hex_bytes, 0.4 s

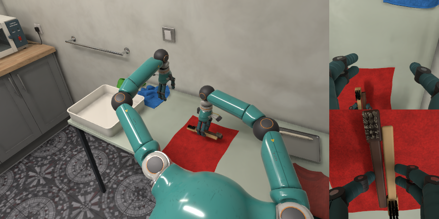R 156 837 878, 0 100 0, -59 0 -81, 30, tips 0 -23 145, 12 24 146, -12 25 146. L -25 715 1070, 9 99 14, 56 -17 81, 85, tips 0 52 146, 12 -50 147, -12 -50 147. Base. Camera 899, -4 61 79, 100 6 0

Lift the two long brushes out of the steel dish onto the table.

7B682C8027FD809811DFD80080080080080080080080080080080080080080080053C800800800800800800800800800800800800
